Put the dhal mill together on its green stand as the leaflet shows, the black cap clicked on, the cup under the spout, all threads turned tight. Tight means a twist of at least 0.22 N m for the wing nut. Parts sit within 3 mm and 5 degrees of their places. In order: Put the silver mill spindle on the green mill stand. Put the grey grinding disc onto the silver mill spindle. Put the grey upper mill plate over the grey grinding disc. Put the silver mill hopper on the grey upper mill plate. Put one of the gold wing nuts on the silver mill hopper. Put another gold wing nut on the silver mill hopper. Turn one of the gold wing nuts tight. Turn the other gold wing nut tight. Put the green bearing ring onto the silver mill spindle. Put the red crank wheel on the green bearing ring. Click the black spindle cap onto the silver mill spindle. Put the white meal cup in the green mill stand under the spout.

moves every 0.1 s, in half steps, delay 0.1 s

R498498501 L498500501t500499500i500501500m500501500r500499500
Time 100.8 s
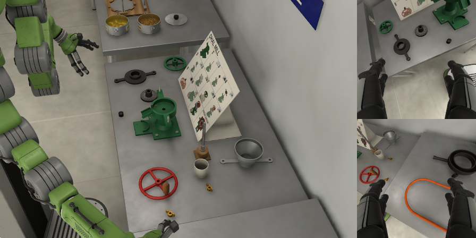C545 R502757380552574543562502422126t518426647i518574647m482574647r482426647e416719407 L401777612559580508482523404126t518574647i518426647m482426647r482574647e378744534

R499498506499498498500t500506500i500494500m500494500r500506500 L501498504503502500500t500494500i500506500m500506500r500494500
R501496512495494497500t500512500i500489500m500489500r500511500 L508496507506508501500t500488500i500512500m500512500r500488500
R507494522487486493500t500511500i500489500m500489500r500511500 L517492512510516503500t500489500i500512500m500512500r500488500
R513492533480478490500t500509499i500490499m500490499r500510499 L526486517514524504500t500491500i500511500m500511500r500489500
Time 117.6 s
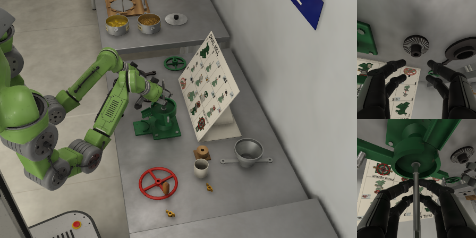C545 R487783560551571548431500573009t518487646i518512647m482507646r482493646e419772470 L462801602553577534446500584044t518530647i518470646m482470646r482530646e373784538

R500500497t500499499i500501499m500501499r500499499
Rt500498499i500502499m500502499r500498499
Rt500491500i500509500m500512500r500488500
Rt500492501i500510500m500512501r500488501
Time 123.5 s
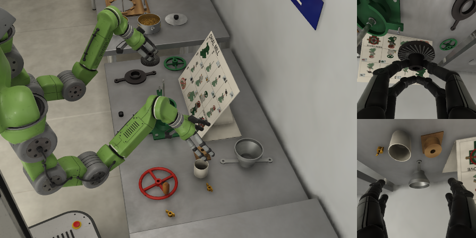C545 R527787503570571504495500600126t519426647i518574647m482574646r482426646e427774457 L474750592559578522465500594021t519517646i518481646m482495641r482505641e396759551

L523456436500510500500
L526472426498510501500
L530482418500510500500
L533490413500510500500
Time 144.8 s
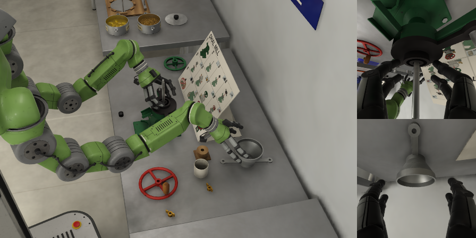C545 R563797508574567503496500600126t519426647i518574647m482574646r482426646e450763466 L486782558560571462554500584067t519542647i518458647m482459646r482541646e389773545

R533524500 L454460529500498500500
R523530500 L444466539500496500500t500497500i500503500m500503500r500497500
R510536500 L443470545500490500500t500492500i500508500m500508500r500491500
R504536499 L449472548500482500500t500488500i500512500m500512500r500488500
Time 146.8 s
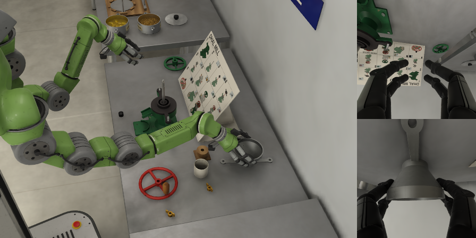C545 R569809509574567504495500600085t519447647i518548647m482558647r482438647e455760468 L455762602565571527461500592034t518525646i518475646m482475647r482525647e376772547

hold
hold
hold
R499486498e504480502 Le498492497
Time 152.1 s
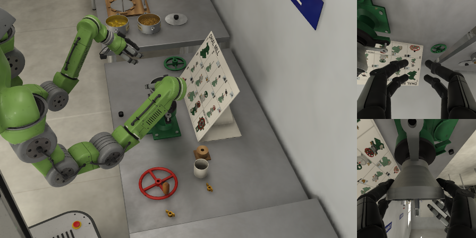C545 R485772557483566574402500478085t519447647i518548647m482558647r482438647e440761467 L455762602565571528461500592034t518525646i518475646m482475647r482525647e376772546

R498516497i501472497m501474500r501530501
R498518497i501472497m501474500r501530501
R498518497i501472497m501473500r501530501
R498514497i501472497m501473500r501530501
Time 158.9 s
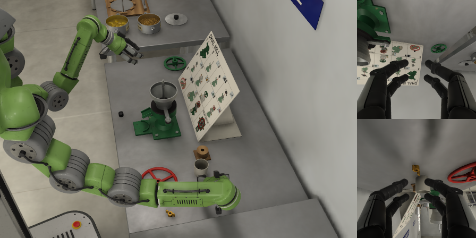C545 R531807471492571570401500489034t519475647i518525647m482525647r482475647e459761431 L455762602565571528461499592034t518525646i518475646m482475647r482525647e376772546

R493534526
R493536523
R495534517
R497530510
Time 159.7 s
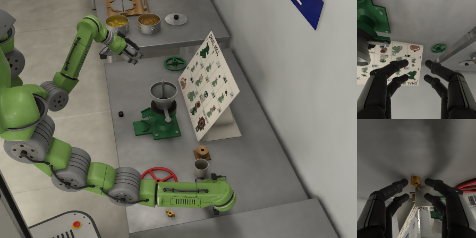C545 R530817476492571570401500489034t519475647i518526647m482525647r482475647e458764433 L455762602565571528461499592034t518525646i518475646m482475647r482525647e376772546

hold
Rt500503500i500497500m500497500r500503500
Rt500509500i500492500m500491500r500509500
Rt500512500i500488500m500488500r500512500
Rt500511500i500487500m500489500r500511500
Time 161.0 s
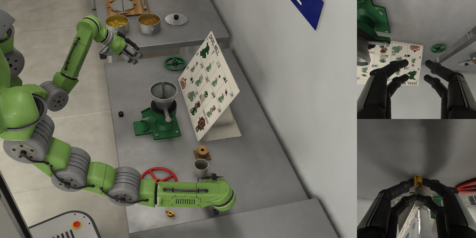C545 R530817476492571570401500489011t519491646i518518647m482506644r482495644e458764433 L455762602565571528461499592034t518525646i518475646m482475647r482525647e376772546

R497490500t500511495i500479492r500513494
R498476501
R495452507500502500500t500509496i500483494m500491496r500509496
R486434511500504500500t500505498i500489497m500497499r500504499
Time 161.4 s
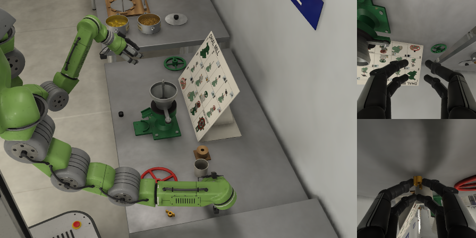C545 R530813477493571570401500490011t519491646i518518647m482506644r482494644e457764434 L455762602565571528461499592034t518525646i518475646m482475647r482525647e376772546

R475422523500506500500t500504498i500490497m500498499r500502499
R465420533500506500500t500506498i500489496m500496498r500504498
R456418545500508500500t500507497i500488495m500494497r500506497
R452418553501510502500t500509497i500486495m500493497r500507497
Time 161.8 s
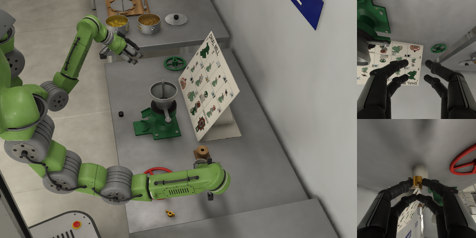C545 R524797483497572570400501495012t519489646i518517647m482506645r482494645e450766436 L455762602565571528461499592034t518525646i518475646m482475647r482525647e376772546

R449420558501512502500t500510496i500485495m500491496r500509496
R446426560501510502500t500511495i500484494m500490495r500510495
R444436567501510502500t500510495m500491496r500509496e465508523
R443448573501512502500i500485494m500492496r500508496e466510524
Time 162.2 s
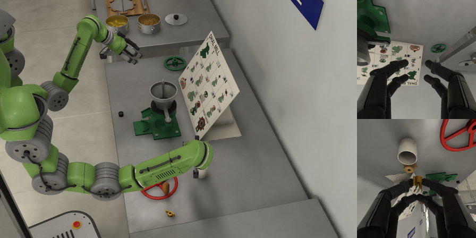C545 R512781497504571570400501505012t519490646i518517647m482506644r482494644e441767441 L455762602565571528461499592034t518525646i518475646m482475647r482525647e376772546

R442462579501512502500t500509496e463512527
R442472584501510502500t500508496i500487495m500493497r500506497e463510527
R440484588501510502500t500505498i500491497m500497499r500503499e465514530 Le501498502
R439490591501512502500i500492497m500498499r500502499
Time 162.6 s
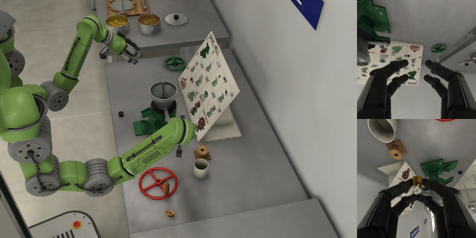C545 R502777512509571569401500512012t519490646i518518647m482506644r482494644e433769447 L455762602565571528461499592034t518525646i518475646m482475647r482525647e376772546

R444496587501512502500
R452498584500510500500
R464502574502506499500t500507497i500489496m500495498r500505498
R478504563502504499500t500509496i500487495m500493497r500507497
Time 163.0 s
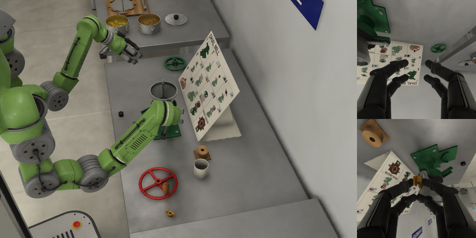C545 R492777531514571569402500520012t519490646i518518647m482506644r482494644e428771452 L455762602565571528461499592034t518525646i518475646m482475647r482525647e376772546

R492506545t500510496i500485495m500491496r500509496
R498504530t500511495i500483494m500489495r500510495
R500502513t500510496i500485495m500491496r500508496
Rt500505498i500491497m500497499r500503499
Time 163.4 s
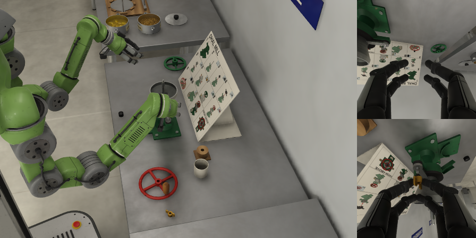C545 R492778537514571569402500520012t519490646i518518647m482506644r482494644e428771455 L455762603565571528461500592034t518525646i518475646m482475647r482525647e376772546

Rm500498499r500502499
Ri500492497
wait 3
R499500496
hold
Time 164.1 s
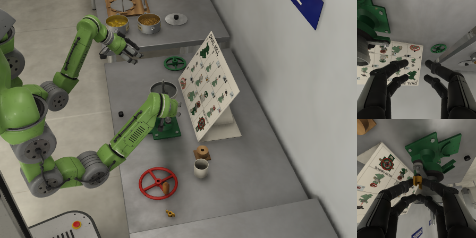C545 R492778537514571569402500520012t519490646i518518647m482507645r482493645e428771455 L455762602565571528461500592034t518525646i518475646m482475647r482525647e376772546

hold
hold
R499500498
hold
R497504500
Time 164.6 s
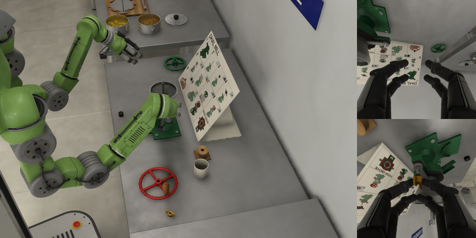C545 R492778536514571569402500520012t519490646i518518647m482507645r482493645e428772455 L455762602565571528461500592034t518525646i518475646m482475647r482525647e376772546

R497506500
R497510500
R499512498
R499514498
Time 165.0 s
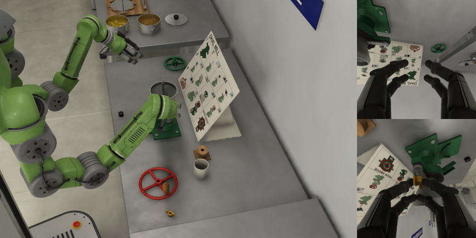C545 R492780537514571569402500520012t519490646i518518647m482507645r482493645e427772455 L455762602565571528461500592034t518525646i518475646m482475647r482525647e376772546

R499514498
R499512498
R499508498
hold
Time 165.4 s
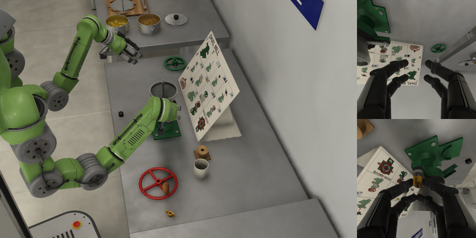C545 R492783537514571569402500520013t519490646i518518647m482507645r482493645e426773454 L455762602565571528461500592034t518525646i518475646m482475647r482525647e376772546

hold
Rt500505498i500493498
R499500498t500502500i500498500m500499500r500501500
Rt500499500i500501500m500501500r500499500
Rt500498500i500501500m500502500r500498500
Rt500498500i500502500m500502500r500498500
Rt500498500i500502500m500503500r500497500
Rt500494500i500505500m500508501r500493501
Rt500489500i500508499m500513501r500487501
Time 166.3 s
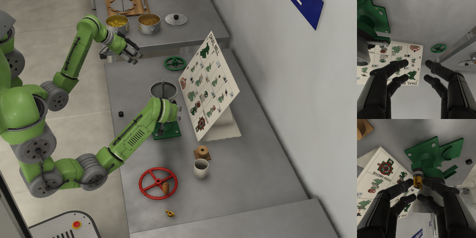C545 R492783537514571569402500520020t519486647i518522647m482511645r482489645e426773454 L455762602565571528461500592034t518525646i518475646m482475647r482525647e376772546

Ri500506499m500512501r500488501
Ri500502500m500508501
Ri500498500m500504501r500496501
Ri500497500r500498501
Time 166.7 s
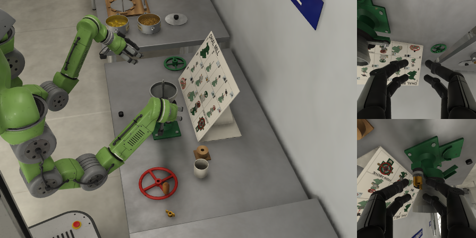C545 R492783537514571569402500520034t519476647i518527647m482522646r482478646e426773454 L455762602565571528461500592034t518525646i518475646m482475647r482525647e376772546

hold
Rm500501500r500499500
Ri500499500
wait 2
R498490494 L504498482
R500482490500502500500 L506496462
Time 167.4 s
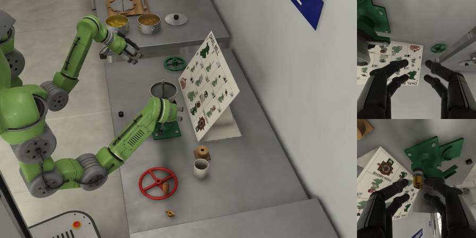C545 R492783537514571569402500520032t519476647i518524647m482524647r482476647e426773454 L455762602565571528461500592034t518525646i518475646m482475647r482525647e376772546

R505470478500504500500 L512494432
R515466468500506500500t500497500i500503500m500503500r500497500 L518490410500500497500
R534464456500508500500t500492500i500508500m500508500r500492500 L523490393
R552470446500512500500t500487500i500513500m500514500r500487500 L523490390502500496500
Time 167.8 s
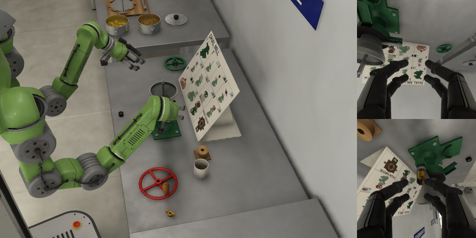C545 R495777531517571568403500524038t519473647i518527647m482527647r482473647e428771453 L459760585566570528461500592034t518525646i518475646m482475647r482525647e375774538

R568474441500518500500t500484500i500517500m500517500r500483500 L523492387
R577478437500520500500t500482500i500518500m500518500r500482500 L525492389500502497500
R579480435500520500500t500484500i500517500m500517500r500483500 L523490393500502497500
R579478433500522500500 L520492400
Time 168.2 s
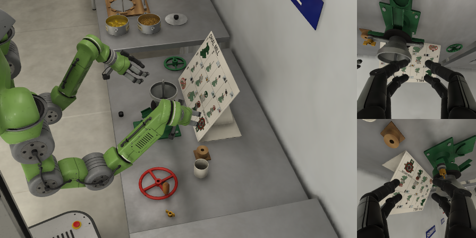C545 R511772518525571566407499536079t519452647i518547647m482547647r482453647e435768451 L464759563567568529461499592034t518525646i518475646m482475647r482525647e374775529

R578478434499522498500 L515494422500502497500
R578478434499522498500 L509496447
R579478435499522498500 L503496475499500498500
R579478435500522500500
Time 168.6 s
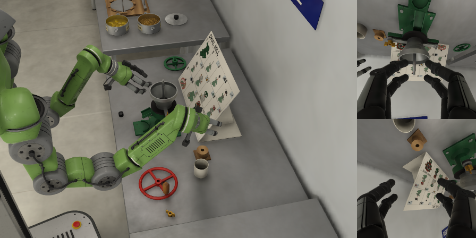C545 R528768505534571561413500549089t519448647i518552647m482553647r482448647e443763448 L467758551568567529461500592034t518525646i518475646m482475647r482525647e375775525

R579478435502522499500
R577478437500522497500
R576478438499520498500
R569478443499518498500
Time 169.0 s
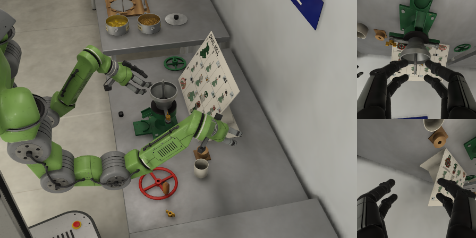C545 R545764492543571556421499561089t519448647i518553647m482553647r482448647e452757445 L467758551568567529461500592034t518525646i518475646m482475647r482525647e375774525

R552484456499516498500 L497500500
R532488472500512497500
R514492486
hold
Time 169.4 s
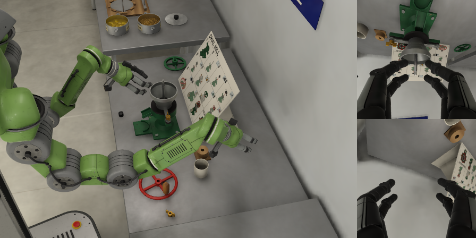C545 R553762485547571552426500567089t519448647i518553647m482553647r482448647e456754443 L467758551568567529461500592034t518525646i518475646m482475647r482525647e375775525

hold
hold
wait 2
R495498504 L498498501
hold
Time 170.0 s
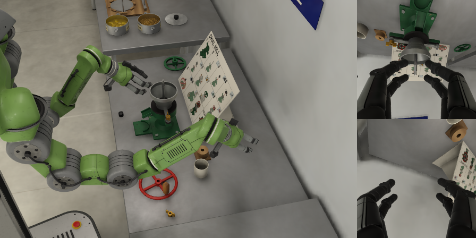C545 R553762485548571552426500568089t519448647i518553647m482553647r482448647e456754443 L467758551568567529461500592034t518525646i518475646m482475647r482525647e375775525

hold
hold
B499501497
B496506486
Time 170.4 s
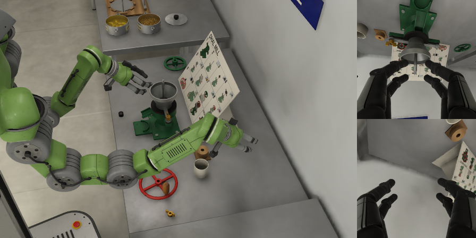C545 R553762485548571552426500568089t519448647i518553647m482553647r482448647e456754443 L467758551568567529461500592034t518525646i518475646m482475647r482525647e375774525

B492512471
R493496501500500500500 L494498502 B488519456
B485524444
B483529433
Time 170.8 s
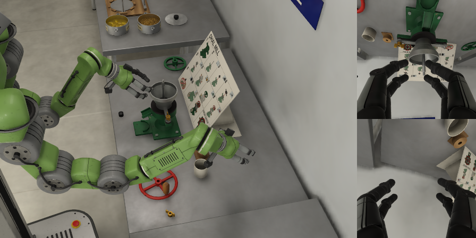C545 R545762463554571545436500577089t519448647i518553647m482553647r482448647e445754436 L469758540571567519474500597034t518525646i518475646m482475647r482525647e374775527

B482532426
B481533423
B481533423
B481531427
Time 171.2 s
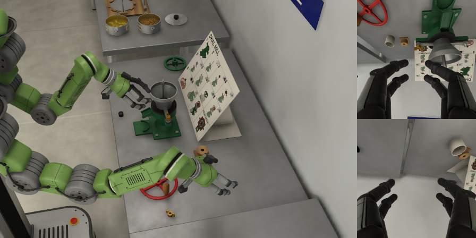C545 R526762432563571532454500589089t519448647i518553647m482553647r482448647e424754427 L469758523574567504495500600034t518525646i518475646m482475647r482525647e373774531

B483528434
B486523445
B489518457
B492512472
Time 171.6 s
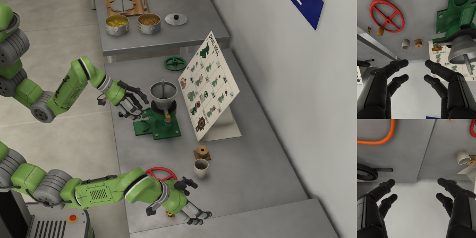C545 R511761414567571524467500594089t519448647i518553647m482553647r482448647e406754422 L466758513574567493509500600034t518525646i518475646m482475647r482525647e374774534

hold
L499500498
R499498498
hold
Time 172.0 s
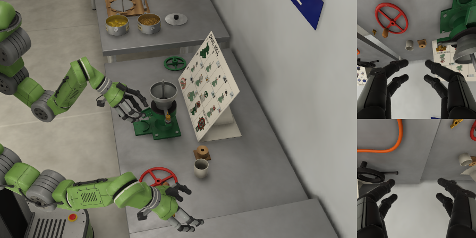C545 R509762412567571522469500595089t519448647i518553647m482553647r482448647e404754422 L466758511574567492511500599034t518525646i518475646m482475647r482525647e373775534

hold
hold
hold
hold
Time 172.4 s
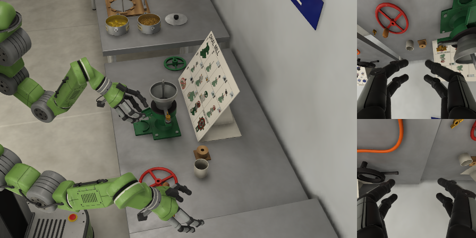C545 R509761412567571522469500595089t519448647i518553647m482553647r482448647e404754422 L466758511574567492511500599034t518525646i518475646m482475647r482525647e373775534

hold
L504500486
L509502470
L517506444
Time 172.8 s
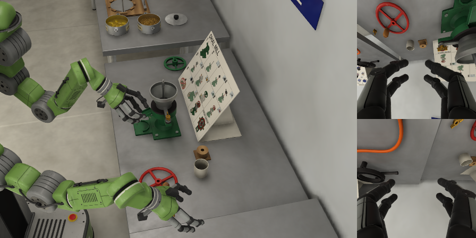C545 R509762412567571522469500595089t519448647i518553647m482553647r482448647e404754422 L468759507574567492511500599034t518525646i518475646m482475647r482525647e374774533

L526512423500500497500
L529520411
L531528410498502497500
L529538411498502497500
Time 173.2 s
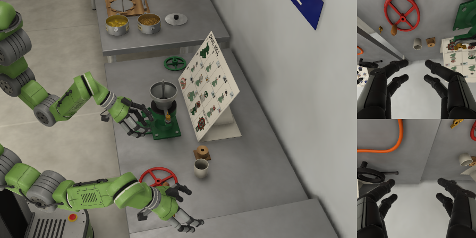C545 R509762412567571522469500595089t519448647i518553647m482553647r482448647e404754422 L473762491574567492511500599034t518525646i518475646m482475647r482525647e379773526

L526548413
L524556417499502496500
L525566419
L523574423
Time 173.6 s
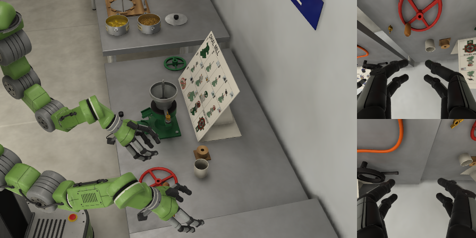C545 R509762412567571522469500595089t519448647i518553647m482553647r482448647e404754422 L480776472575565492511499599034t518525646i518475646m482475647r482525647e381774519

L522580424498502497500
L520582426
L520586428499502496500
L520582431
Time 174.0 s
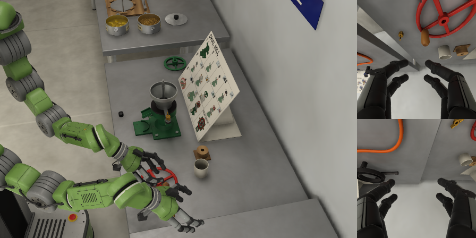C545 R509762412567571522469500595089t519448647i518553647m482553647r482448647e404754422 L485793456576564491512499599034t518525646i518475646m482475647r482525647e383775513

L518578435
L513560449498502497500
L508542468
L503520488
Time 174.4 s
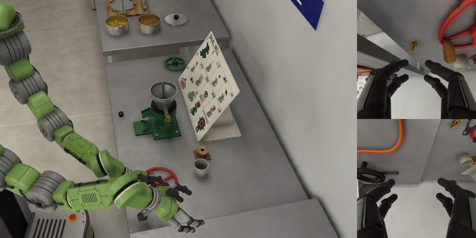C545 R509762411567571522469500595089t519448647i518553647m482553647r482448647e404754422 L488803447577563491512499599034t518525646i518475646m482475647r482525647e386773508

hold
hold
L498498501
hold
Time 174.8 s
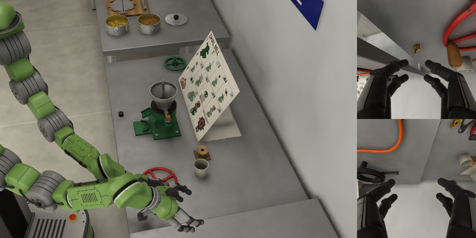C545 R509762412567571522469500595089t519448647i518553647m482553647r482448647e404754422 L488804446577563490513500599034t518525646i518475646m482475647r482525647e386773508

L503504500
L510510500
L518520501
L523528500
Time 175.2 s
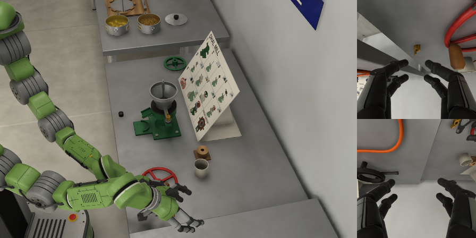C545 R509762411567571522469500595089t519448647i518553647m482553647r482448647e404754422 L490806446577563490513500599034t518525646i518475646m482475647r482525647e387772507

L523534500
L522534498
L514534499
L507532499
